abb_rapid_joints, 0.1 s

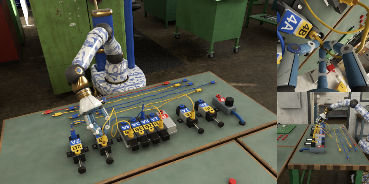R joints 24 42 -15 67 52 53 -72, 703 -258 104, 64 18 -75, 73 17 66, 9, tips 0 -17 146, 10 4 145, -10 4 145. Torso joints 431. Base. Camera 1383 -368 701, -79 31 -53, 39 92 -3
MoveAbsJ [23.9,42.3,-14.7,66.5,52.1,53.0,-72.0], vmax, fine, tool0;
g_MoveTo 9.4;
Set_thumb [0.0,-17.4,146.3];
Set_index [9.7,3.9,145.1];
Set_middle [-9.5,4.0,145.0];
Set_torso [431.1];
Set_base [0.0,0.0,0.0];

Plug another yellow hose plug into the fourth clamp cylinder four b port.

MoveAbsJ [24.0,42.8,-14.5,66.4,52.3,52.6,-72.3], vmax, fine, tool0;
g_MoveTo 0.0;
Set_index [1.9,3.8,141.9];
Set_middle [-1.5,3.4,141.4];
Set_base [0.0,-0.1,0.0];
